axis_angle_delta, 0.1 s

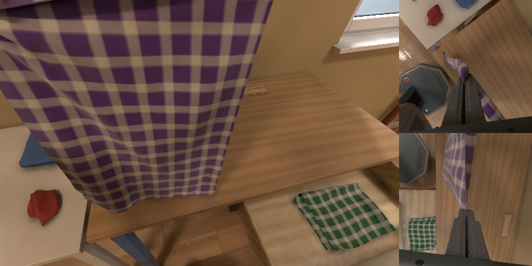R 396 -120 1356, 26 4 -96, 96 7 26, 2. L 348 169 1356, 26 4 -96, 91 -34 23, 2. Base. Head -6 46. Camera 134 -8 1379, 69 -7 -72, -10 -100 0

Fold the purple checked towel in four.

right position: -3.6 -0.2 -0.8; rotation: -0.48 0.87 -0.16 0.3; gripper: 0.0
left position: -3.6 -0.1 -0.7; rotation: 0.57 0.79 0.20 0.4; gripper: 0.0
base: 0.0 0.0 0.0
